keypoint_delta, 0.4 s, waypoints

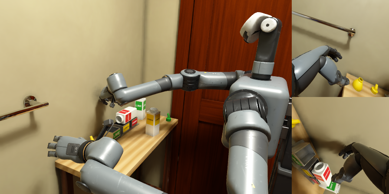R -153 331 993, 31 68 67, -91 0 42, 70, tips 17 3 124, 27 89 124, 6 90 125, -16 90 121. L -238 363 615, -25 52 82, 97 19 17, 69, tips 17 -4 124, 27 -89 125, 6 -90 125, -16 -91 121. Base. Camera 521, 1 28 96, 100 -4 0

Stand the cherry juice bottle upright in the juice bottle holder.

R526598563507496494511497502t500500500i500500500m500501500r500500500 L500501500505500500496499499t500500500i500500500m500500500r500500500 B500500500
